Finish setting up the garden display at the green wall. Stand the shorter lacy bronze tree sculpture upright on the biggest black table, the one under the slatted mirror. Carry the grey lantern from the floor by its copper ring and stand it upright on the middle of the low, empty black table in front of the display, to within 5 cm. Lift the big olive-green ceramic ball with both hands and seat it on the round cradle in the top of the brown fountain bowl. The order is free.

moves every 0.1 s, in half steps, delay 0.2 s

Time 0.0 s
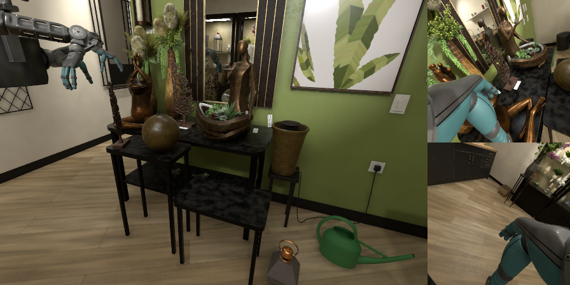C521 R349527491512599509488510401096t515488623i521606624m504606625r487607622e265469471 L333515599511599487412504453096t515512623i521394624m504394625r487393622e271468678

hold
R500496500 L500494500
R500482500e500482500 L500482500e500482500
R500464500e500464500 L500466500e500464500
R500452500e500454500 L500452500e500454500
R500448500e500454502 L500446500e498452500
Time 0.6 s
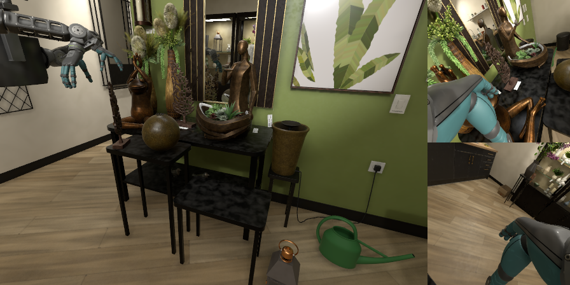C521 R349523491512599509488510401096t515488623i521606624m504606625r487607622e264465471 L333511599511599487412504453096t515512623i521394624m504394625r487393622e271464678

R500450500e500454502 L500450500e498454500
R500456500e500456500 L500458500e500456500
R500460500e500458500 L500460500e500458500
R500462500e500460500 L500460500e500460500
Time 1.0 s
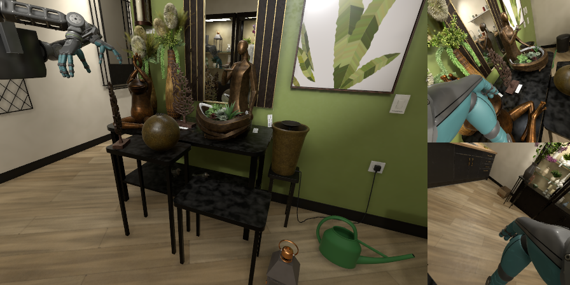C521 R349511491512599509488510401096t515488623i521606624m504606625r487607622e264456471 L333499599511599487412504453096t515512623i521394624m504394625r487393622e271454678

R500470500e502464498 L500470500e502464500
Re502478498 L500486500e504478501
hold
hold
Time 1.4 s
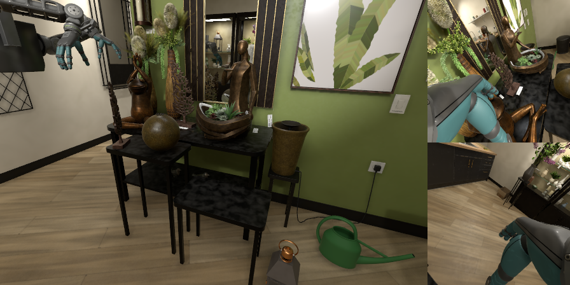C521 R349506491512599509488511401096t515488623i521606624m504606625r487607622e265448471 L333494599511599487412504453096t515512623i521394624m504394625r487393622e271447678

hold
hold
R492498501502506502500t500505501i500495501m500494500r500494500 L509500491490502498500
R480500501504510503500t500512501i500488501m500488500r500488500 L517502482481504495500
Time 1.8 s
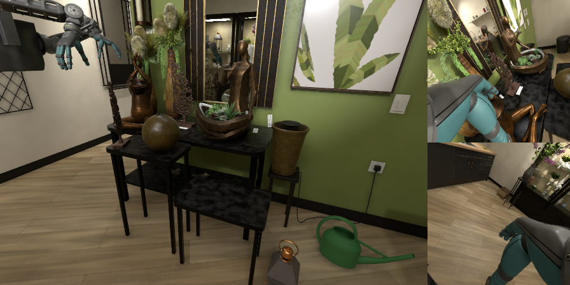C521 R349506491512599509488511401096t515488623i521606624m504606625r487607622e265449471 L333494598511599487412504453096t515512623i521394624m504394625r487393622e271447678

R469502501507516505500i500486501m500488500r500488500 L525504474473504494500
R462504500509522508500t500513500i500488500m500488500r500488500 L527506468467504493500
R457504501509524509500t500504501i500499500m500499500r500494500 L532508467463506492500
R457504501509524508500t501520500i500490500m500494500r500493500 L532512467463506492500
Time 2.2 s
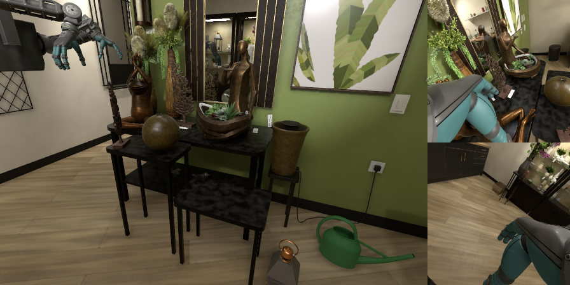C521 R343507491510599512476514404077t515501624i521591626m504593625r488593622e263448468 L338495593514594469410499456096t515512623i521394624m504394625r487393622e273456681

R457502501511524508500t500504500i500496500m500495500 L532518467462506494500
R455502501511526510500t500501499i500497500m500495500 L531522469462506494500
R455504501511526510500t500503500i500497500m500497500 L529526470463508492500e511664494
R455504501509524509500t500498500i500501500 L525532470465508492500e501656482
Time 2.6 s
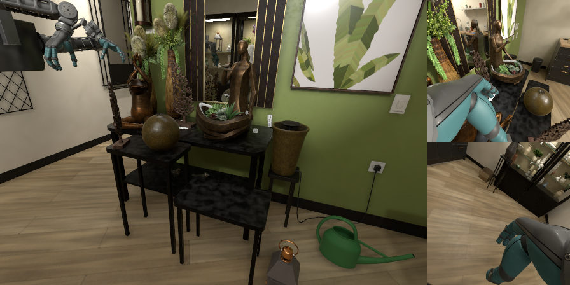C521 R333507491506598518458519411061t515510625i521585626m504587625r488587622e261448463 L345498585516581444408492461096t515512623i521394624m504394625r487393622e276478683

R455504501509524508500 L521542473464506494500e481636481
R457504503509524508500e483492477 L517546472462506494500
R457504501511524510500e481482483 L510554473462506494500
R455504501511524510500e479486478 L502558474462506494500
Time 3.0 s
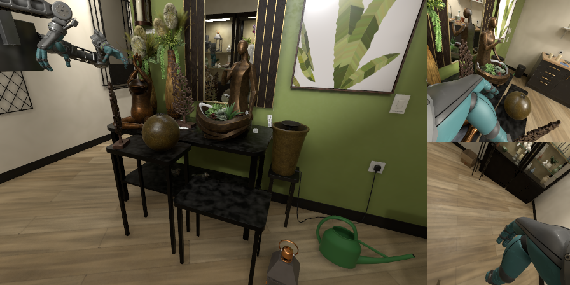C521 R324508492505597523442522422062t515509625i521586626m504586625r488587622e258448457 L350505578516562424406487470096t515512623i521394624m504394625r487393622e273508679

R455502501511526508500e478496470 L492564472462506494500
R455504501511526508500e479502468 L482568471464508494500
R455504501511524510500 L469568469464508496500
R455504501509524509500 L457564467462508496500
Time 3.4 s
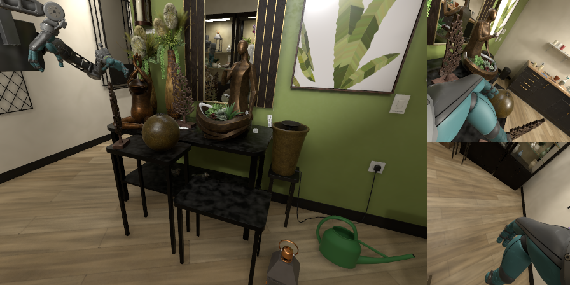C521 R314509492504595530427523436063t515508625i521586626m504586625r488587622e253446452 L349518572514539409404484479096t515512623i521394624m504394625r487393622e260527674

R455504501509524509500 L445558465462508496500
R455504501511524508500 L435554465462508496500
R455504503511524508500 L425546466464508498500
R455504503511524510500 L416538466464508498500
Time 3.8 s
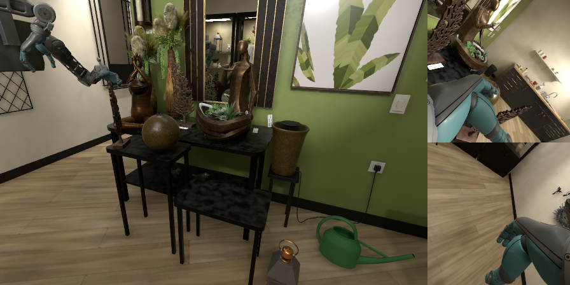C521 R305510493504593535415522451063t515508625i521586626m504586625r488587622e248447445 L338529564509512401402483489096t515512623i521394624m504394625r487393622e243537669

R455504501511524510500 L408526467462508498500
R455504501511524508500 L405518471462508498500
R455504501509524508500 L401512474462508500500
R455504503509524509500e462504470 L396512479463508502500
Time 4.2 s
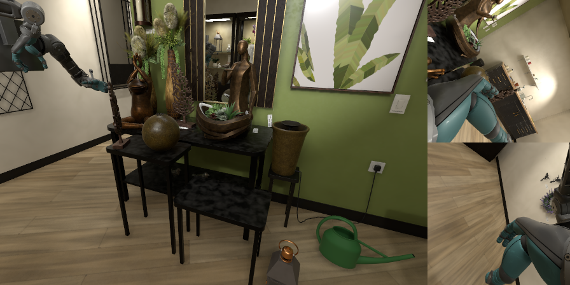C521 R295510493505591541407520469063t515508625i521586626m504586625r488587622e241449437 L319535557503485401401483499096t515512623i521394624m504394625r487393622e234534671

R455504501511526510500e460504469 L393520485465508502500
R455504501511526508500e458508469 L394532489467508503500
R455504501509524508500e457522465 L399548500473506506500
R455504501509524509500 L405560511480502509500
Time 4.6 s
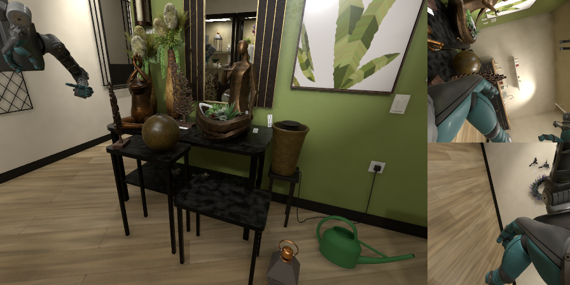C521 R286511494508588546402515489063t515508625i521586626m504586625r488587622e232450430 L297539553499461408402482509096t515512623i521394624m504394625r487393622e233530674

R455506503511524510500 L409564524490498511500
R455504503511524508500 L411562534498496512500e470478511
R455504501511524508500 L413558547508492513500e490464525
R455504503511524508500 L418556556516490515500e501456531
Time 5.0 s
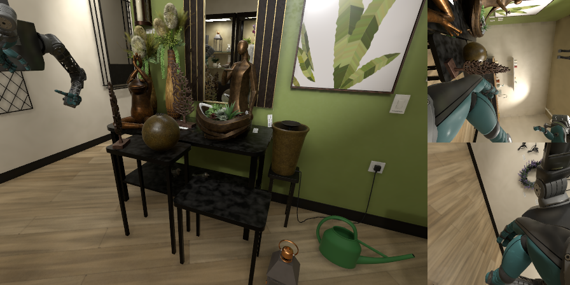C521 R276512494512586550401509507063t515508625i521586626m504586625r488587622e222455423 L277552558503453412403476509096t515512623i521394624m504394625r487393622e227528675

R457504503509524508500 L429552562520488515500e507454532
R459502502509522508500 L438544559520488513500e510458526
R467502501507516507500 L454532547518490511500e515468519
R480502501505510505500 L471522532513492506500e518480513
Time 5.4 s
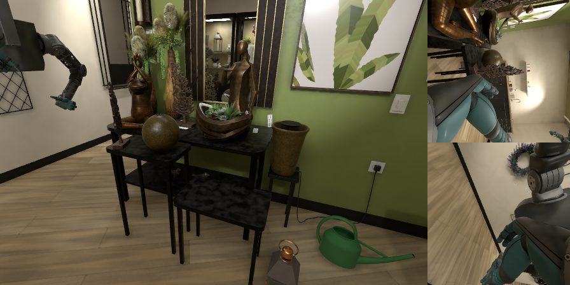C521 R267513495516583554403503525063t515508625i521586626m504586625r488587622e210459418 L262564570515466407406465497096t515512623i521394624m504394625r487393622e228518682

R492502501502506502500 L487510516506496503500
hold
hold
R500500500
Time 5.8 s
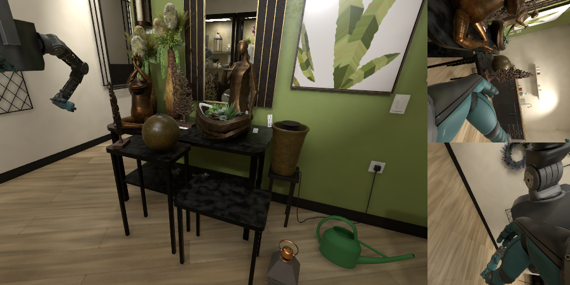C521 R264513495518582554405500530063t515508625i521586626m504586625r488587622e206461417 L258567574520472406408462492096t515512623i521394624m504394625r487393622e230516683

hold
B505500505
B515500514
L504500499 B526500524
B536500533
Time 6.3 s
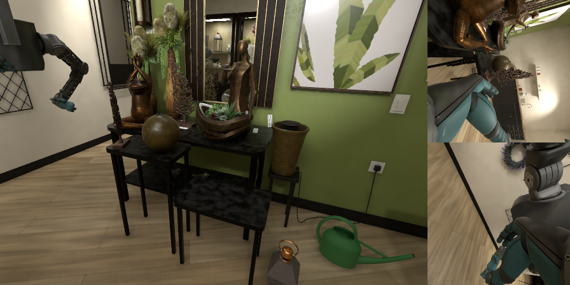C521 R267513495516582555404500529063t515508625i521586626m504586625r488587622e211461416 L259567575522472406408462490096t515512623i521394624m504394625r487393622e230516683

B545498541
B553496548
B559495554
B564492559
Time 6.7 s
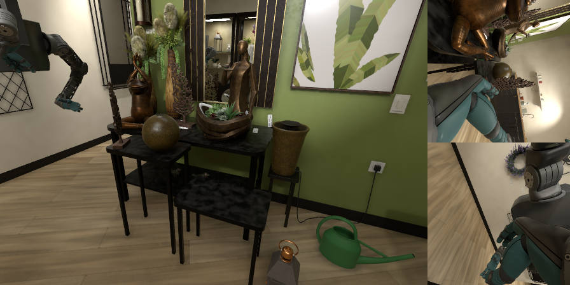C521 R291513495510582556402500517063t515508625i521586626m504586625r488587622e244461411 L274567573532472410410462480096t515512623i521394624m504394625r487393622e232516677

B567488561
B567485562
B565483561
B561481558
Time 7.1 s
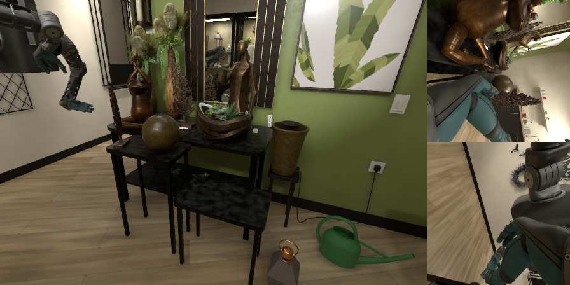C521 R326513497500582557400500500063t515508625i521586626m504586625r488587622e295461406 L296567571548472417415462464096t515512623i521394624m504394625r487393622e236516666

B555480554
B548480549
B541481542
B532483533
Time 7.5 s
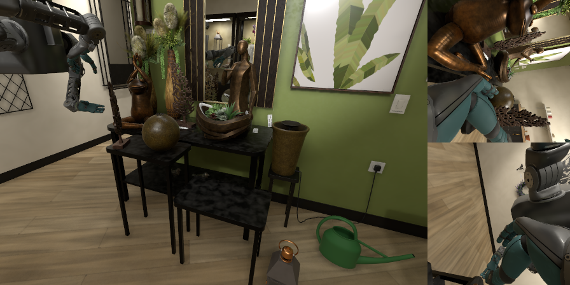C521 R356513500491582556401500483063t515508625i521586626m504586625r488587622e340461405 L314567568561472426422462451096t515512623i521394624m504394625r487393622e239516652

B523487524
R496500499 B513493515
hold
hold
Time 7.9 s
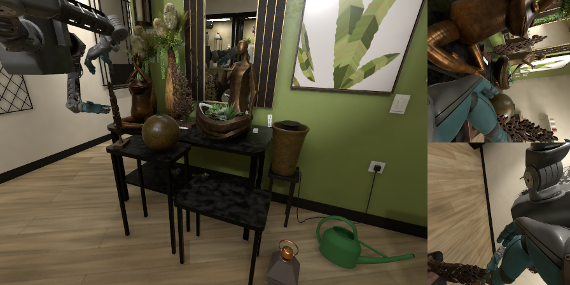C521 R369513502486582555403500476063t515508625i521586626m504586625r488587622e361461406 L322567566566472431426462445096t515512623i521394624m504394625r487393622e241516644

hold
hold
hold
hold
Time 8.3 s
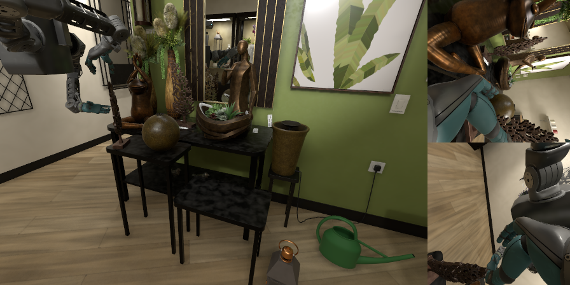C521 R369513502486582555403500476063t515508625i521586626m504586625r488587622e360461406 L321567567566472431426462445096t515512623i521394624m504394625r487393622e240516645

hold
R498516512t500503500i500496500m500496500r500496500
R494532523
R490548535t500499500i500501500m500499500
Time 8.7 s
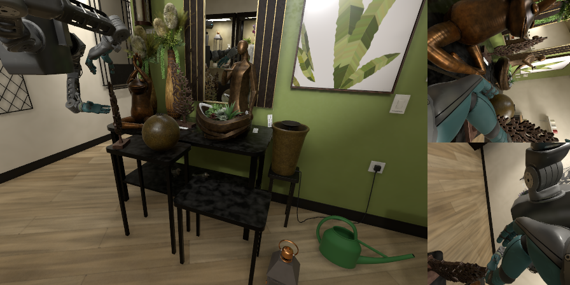C521 R369514503486582556403500476062t515509625i521586626m504586625r488586622e361461407 L321567567566472431426462445096t515512623i521394624m504394625r487393622e241516645

R491554541t500510499i500496499m500497499r500495500
R491558543t500503500i500495500m500495500
R491560541t500509500i500490500m500489500r500490500
R490558539t500504500i500497500m500499500r500496500e534510540
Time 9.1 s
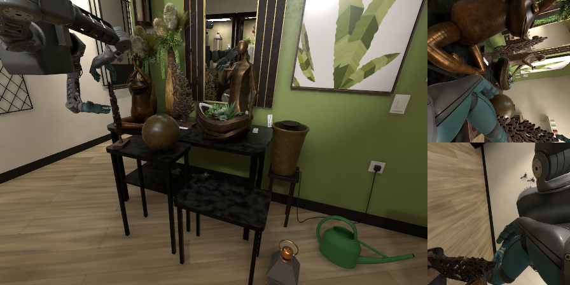C521 R367525511486582555403500476051t515515624i521581625m504581625r488580622e368463413 L322567567566472431426462445096t515512623i521394624m504394625r487393622e241516644

R490552535t501520496i500490498m500496499r500496500e530504539
R493542529t500503500i500495500m500495500r500496500e525506534
R494536523500500500500t499502500m500496500e520514526
R495530519m500496501
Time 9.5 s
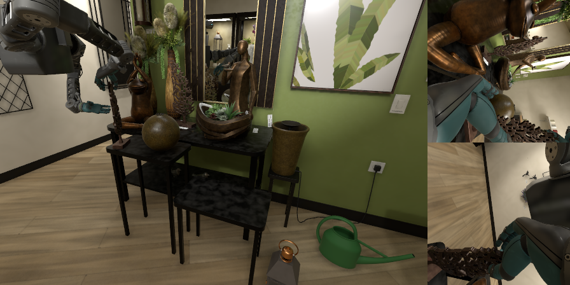C521 R365536519486582555403500475030t516528623i521571624m504575625r488574622e374464421 L322567567566472431426462445096t515512623i521394624m504394625r487393622e241516644

R495524517t501513497i500494498m500498499
R498514510t500499500i500499500m499500500
Rm500499500
R500500500i500503501
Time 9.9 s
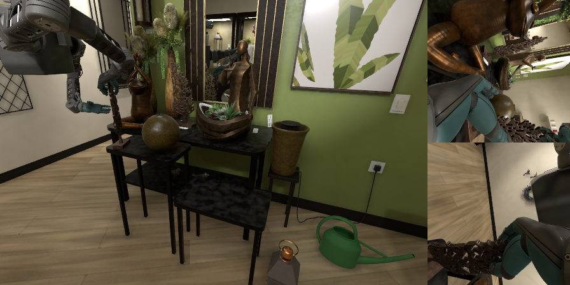C521 R364541523486582555403500475026t515528623i521568625m504571625r488571622e377467424 L322567567566472431426462445096t515512623i521394624m504394625r487393622e241516644

Rt500502501i500496500m500496500r500495500
Rt500503500m500495500
Rt500504500m500495500r500495500
Rt500504500i500496500m500495500r500495500
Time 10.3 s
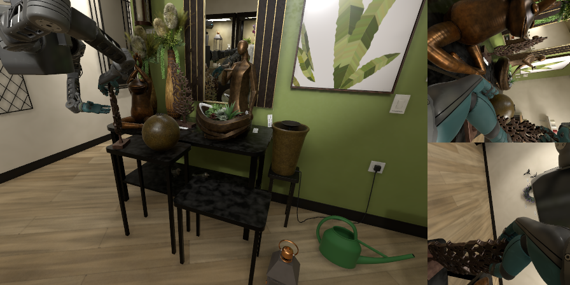C521 R364541523486582555403500475026t515526624i521567625m504568625r488567622e377467424 L322567567566472431426462445096t515512623i521394624m504394625r487393622e241516645

Ri500496500m500495500r500495500
Rt500503500i500496500m500495500r500495500
Rt500504500i500496500m500495500r500494500
Rt500504500i500496500m500495500r500495500
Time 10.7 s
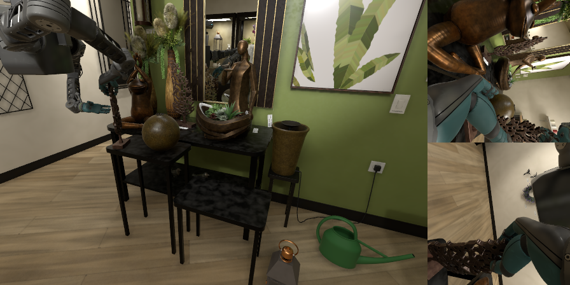C521 R364541523486582555403500475018t515530624i521562625m504562625r488562622e377467424 L322567567566472431426462445096t515512623i521394624m504394625r487393622e241516645

Rt500499500i500496500m500495500r500494500
Rt500499500i500495500m500495500r500494500
Ri500495500m500495500r500494500
Ri500495500m500495500
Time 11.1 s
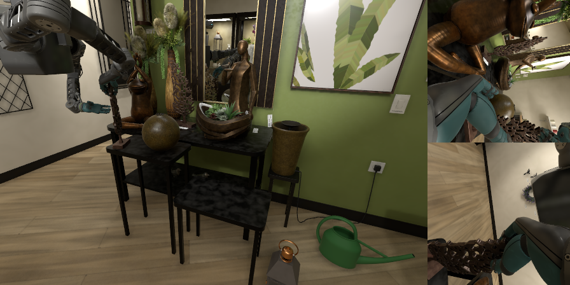C521 R364541523486582555403500475012t515530624i521558625m504556625r488555622e377467424 L322567567566472431426462445096t515512623i521394624m504394625r487393622e241516645

Ri500495500m500496500
Rt501510498i500496499m500498499r500497500
Rt502527490i499488494m501494496
Rt505541480i498480488m501490493
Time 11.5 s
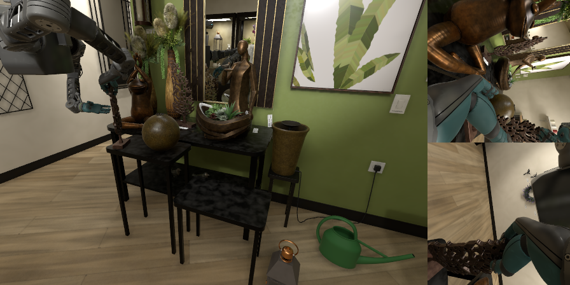C521 R364541523486582555403500475008t515530625i521553626m504552626r488551622e377467424 L321567567566472431426462445096t515512623i521394624m504394625r487393622e241516645

Rt506542477i498476486m501487492r501494497
Rt505542477i498475486m501485492r502492496
hold
hold
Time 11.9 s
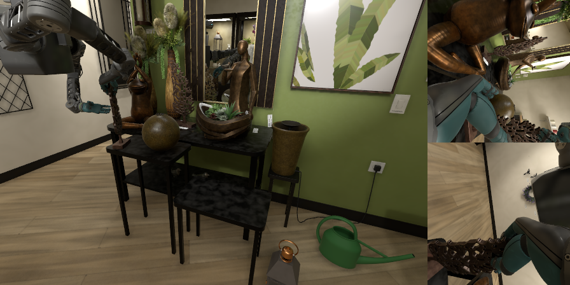C521 R364541523486582555403500475004t516534624i521553625m503552625r488548622e377467425 L322567567566472431426462445096t515512623i521394624m504394625r487393622e241516645

Rr501494497
hold
hold
hold
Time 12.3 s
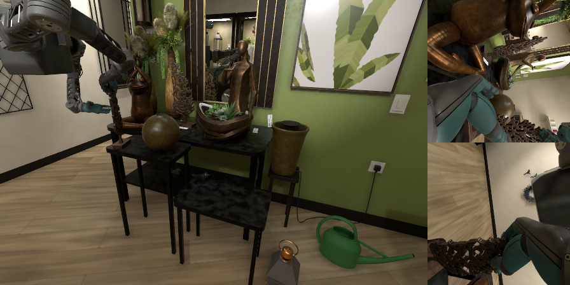C521 R364541523486582555403500475004t516534624i521553625m503552625r488548622e377467425 L322567567566472431426462445096t515512623i521394624m504394625r487393622e241516645

R498498498
hold
hold
hold
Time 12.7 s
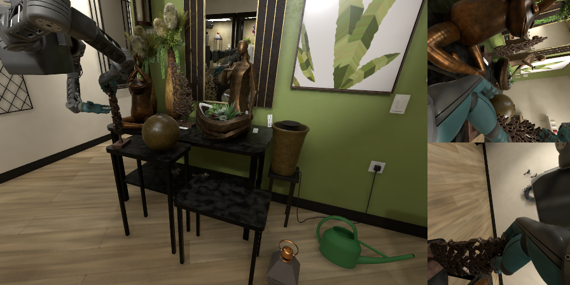C521 R364541522486582555403500475003t516534624i521553625m503552625r488548621e377467424 L321567567566472431426462445096t515512623i521394624m504394625r487393622e241516645

R500484500
R500464500
R500440500t503540478i498473486
R502418498
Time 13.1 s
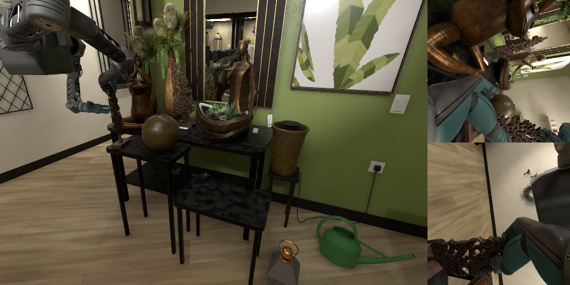C521 R363539523486582555403500475003t518535624i521554625m503552625r488546621e377466424 L321567567566472431426462445096t515512623i521394624m504394625r487393622e241516645

R502404498t501540478i498472485r500497499
R506402503e483462491
R519416521502510500500e492464509
R536432542502520500500t500539478i498471484r500500499
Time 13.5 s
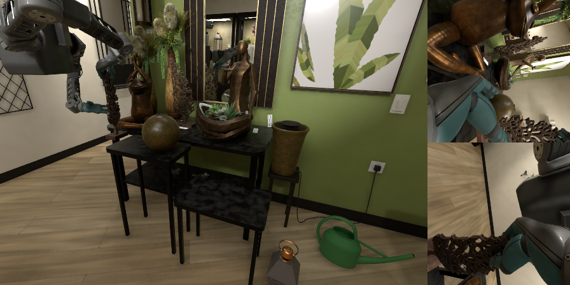C521 R364521523486582555403500475003t518535624i521555626m503551625r488545621e374459421 L321567567566472431426462445096t515512623i521394624m504394625r487393622e241516645

R547454560500528500500
R556470570500532500500
R559478574502534498500t499539478i498471483m502486491r500498500
R559478574502534498500
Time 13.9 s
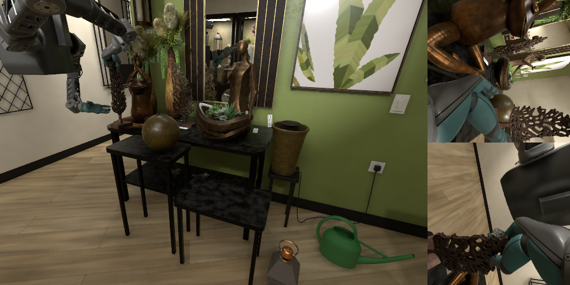C521 R373511534496583556400500494003t518535624i521555626m503552625r488546620e376454428 L321567567566472431426462445096t515512623i521394624m504394625r487393622e241516644

R555478572502534498500
R552480567502532500500t498539478m500486492r500501500
R542482551502524500500e508482538
R529486535500516498500
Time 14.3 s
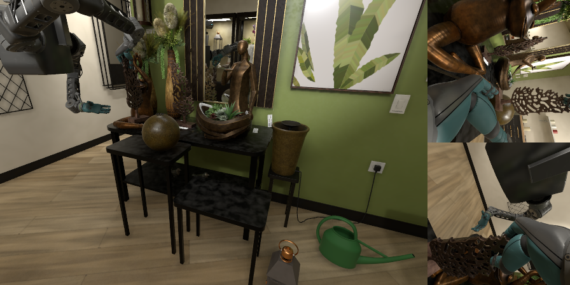C521 R385507550510582556402500518003t518535624i521554626m505552625r488544621e379451438 L321567567566472431426462445096t515512623i521394624m504394625r487393622e241516644

R516490517500510498500
Ri497472484m501485491r501499500
hold
hold
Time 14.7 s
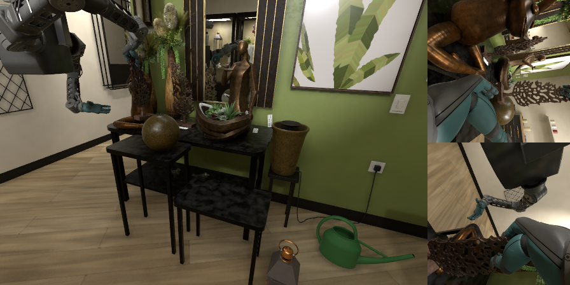C521 R389506555515582555403500526003t517535624i521554626m504552626r488546621e380449442 L321567567566472431426462445096t515512623i521394624m504394625r487393622e240516644

hold
B503498504
Rt498539478 B508495512
B514491521
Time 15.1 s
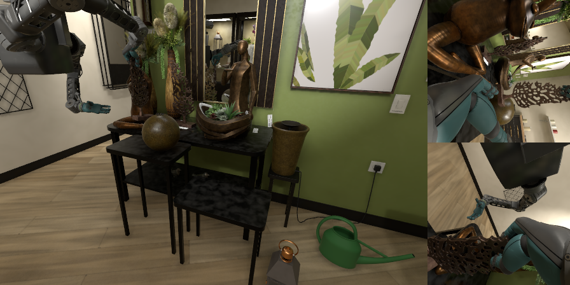C521 R389506555514582555403500525003t517535624i522554626m504553626r488546621e381449442 L321567567566472431426462444096t515512623i521394624m504394625r487393622e240516644

B520487529
B527483537
B532478545
B536473552
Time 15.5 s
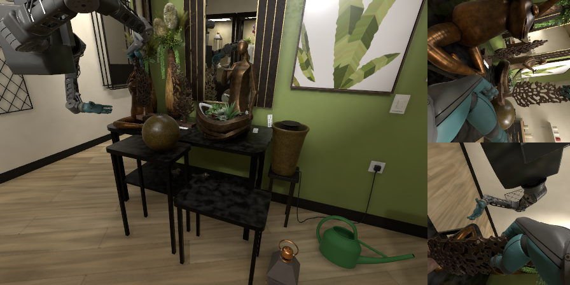C521 R395506560510582556401500517003t517535624i522554626m504553626r488546621e396449446 L326567566572472436431462439096t515512623i521394624m504394625r487393622e240516636

B540468559
Rt497539479 B543463564
B545458568
B546453572
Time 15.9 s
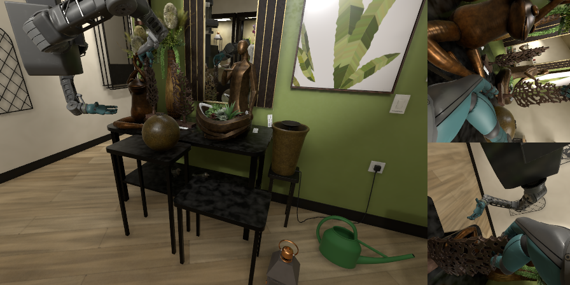C521 R407506568500582557400500500003t517535624i522554626m504553626r488546621e427449456 L338567562582472449442462428096t515512623i521394624m504394625r487393622e241516617

B545448575
B544443577
B541440578
B538438578
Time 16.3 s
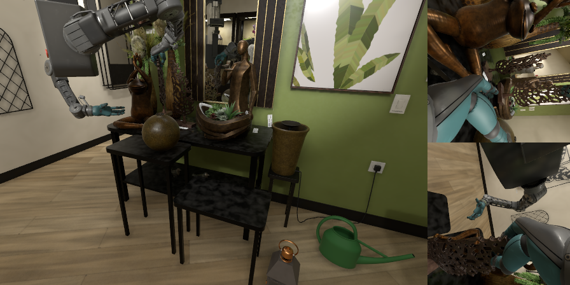C521 R420506576488582556402500478003t517535624i522554626m504553626r488546621e464449471 L354567555591472468459462417096t515512623i521394624m504394625r487393622e247516588

B533437577
B528438574
Rt496539478i497472484m501484490 B524440571
B519442567
